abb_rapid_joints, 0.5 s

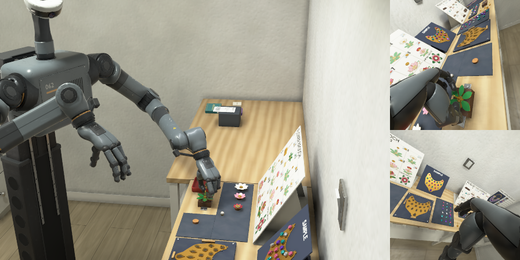R joints 31 67 -17 131 54 -90 52, 540 -239 356, 0 0 -100, 100 0 0, 96, tips 17 -13 122, 29 106 123, 6 107 125, -18 107 121. L joints 10 50 -34 103 39 -46 14, 554 251 36, -1 0 -100, -91 42 1, 14, tips 17 -25 108, 26 -67 109, 6 -44 75, -13 -40 67. Torso joints 738. Base. Camera 1413 -1120 967, -51 77 -38, 84 55 -2
T_ROB_R: MoveAbsJ [30.6,66.8,-17.3,131.1,53.9,-90.0,52.2], vmax, fine, tool0;
T_ROB_R: g_MoveTo 96.0;
T_ROB_R: Set_thumb [16.8,-12.7,121.9];
T_ROB_R: Set_index [29.1,106.0,123.5];
T_ROB_R: Set_middle [5.6,107.0,124.6];
T_ROB_R: Set_ring [-18.0,106.8,121.1];
T_ROB_L: MoveAbsJ [10.4,50.1,-34.0,102.8,38.9,-46.3,13.8], vmax, fine, tool0;
T_ROB_L: g_MoveTo 13.8;
T_ROB_L: Set_thumb [16.9,-25.2,107.8];
T_ROB_L: Set_index [25.8,-67.2,109.2];
T_ROB_L: Set_middle [5.6,-43.7,74.5];
T_ROB_L: Set_ring [-13.1,-40.3,66.5];
Set_torso [737.8];
Set_base [0.0,0.0,0.0];

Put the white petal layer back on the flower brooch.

T_ROB_R: MoveAbsJ [30.7,66.7,-17.4,131.0,53.8,-90.1,52.2], vmax, fine, tool0;
T_ROB_L: MoveAbsJ [11.6,54.2,-30.9,104.7,44.6,-48.7,12.4], vmax, fine, tool0;
T_ROB_L: g_MoveTo 33.3;
T_ROB_L: Set_thumb [16.8,-12.2,109.8];
T_ROB_L: Set_index [26.8,-80.2,111.2];
T_ROB_L: Set_middle [5.6,-43.8,74.4];
T_ROB_L: Set_ring [-13.2,-40.3,66.0];
Set_base [0.0,0.1,0.0];
